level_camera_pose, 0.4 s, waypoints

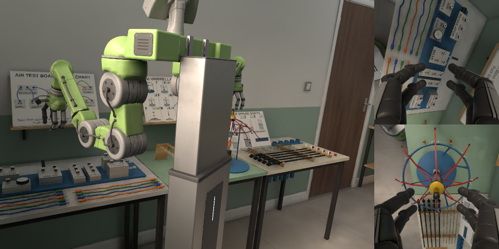R 303 258 1751, 1 100 0, -50 0 87, 80, tips 18 -48 147, 18 47 147, -18 47 147, -18 -47 147. L -557 314 1216, -28 93 24, -71 -37 60, 40, tips 18 28 147, 18 -28 146, -18 -28 147, -18 28 146. Base. Camera 639, 2 22 98, 100 -7 0
R576565688501600500450500587080t500500500i500500500m500500500r500500500 L361578554472593524429463560040t500500500i500500500m500500500r500500500 B500500500

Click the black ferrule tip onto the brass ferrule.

R576557688500600500450500587080
